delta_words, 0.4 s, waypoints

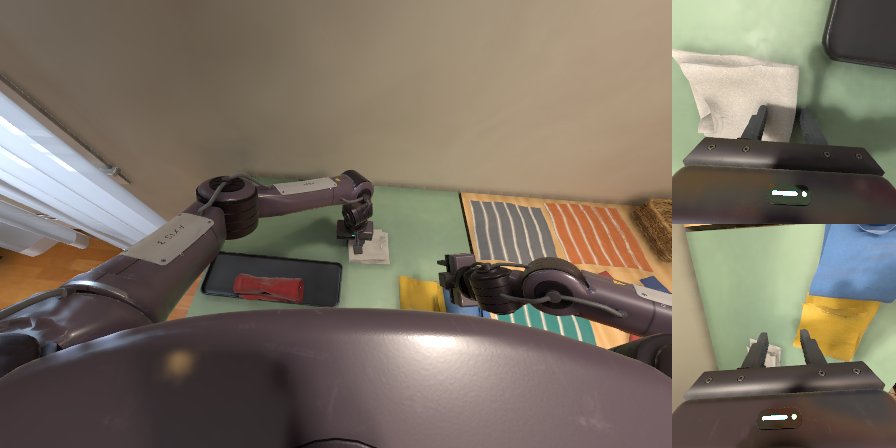R 287 586 181, 4 91 42, 9 41 -91, 46. L 58 714 329, 1 100 0, -100 1 6, 47. Base. Head 0 60. Camera 1508, 0 87 49, 100 0 0

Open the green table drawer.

R left 1 down 1 ccw 1 L right 4 down 4 near 1 tipaway 0 close 15 B499500500 E500499
